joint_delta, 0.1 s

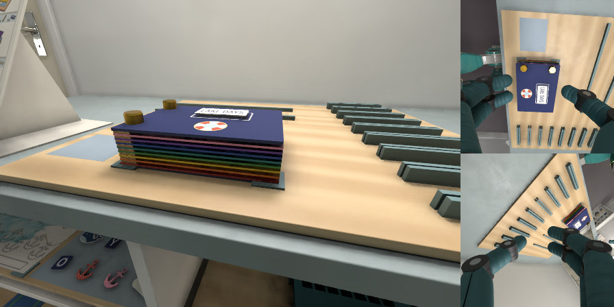R joints 128 94 -86 73 -39 98 56, 517 -361 1016, -6 59 -80, -73 52 44, 27, tips 0 -23 145, 12 22 146, -12 21 146. L joints 152 84 -93 122 -58 92 68, 398 199 994, 0 -1 -100, 100 0 0, 60, tips 0 39 138, 12 -38 139, -12 -39 138. Torso joints 342. Base. Head 13 25. Camera 180 21 896, 88 21 -42, 23 -97 0

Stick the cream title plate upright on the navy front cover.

done
